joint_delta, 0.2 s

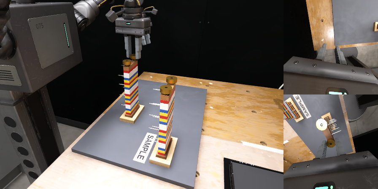R joints 131 2 -105 100 -69 37 118, 448 -13 254, 0 0 -100, -95 32 0, 28. L joints 141 61 -119 134 -74 16 -43, 425 348 219, 27 -13 -95, -44 -90 0, 29. Torso joints 705. Base. Camera 612 -628 436, -19 86 -48, 98 21 -1

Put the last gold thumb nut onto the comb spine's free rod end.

R484502519497475489767489 L499500500499500499499500 B500500500
